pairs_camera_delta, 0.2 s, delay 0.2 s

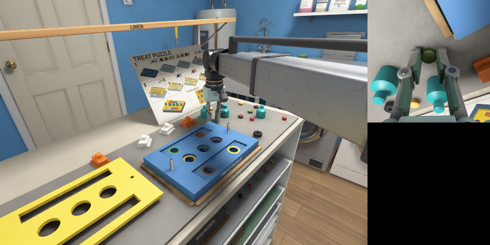R 118 -17 795, 5 89 46, -97 16 -21, 21. Camera 387, -4 -89 -46

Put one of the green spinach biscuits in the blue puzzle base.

position x=-14 y=-25 z=-32 rotation rx=-0.2 ry=-3.9 rz=-2.0 grip=-1
